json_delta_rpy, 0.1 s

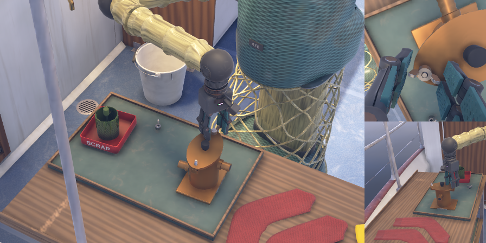R 661 183 1015, 0 1 -100, 92 -39 -1, 45. Camera 1635 905 2259, -53 -46 -71, -66 75 1

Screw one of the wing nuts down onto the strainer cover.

{"arm": {"rotation": {"roll": 0.0, "pitch": 0.0, "yaw": 0.2}, "grip": 0.04}}
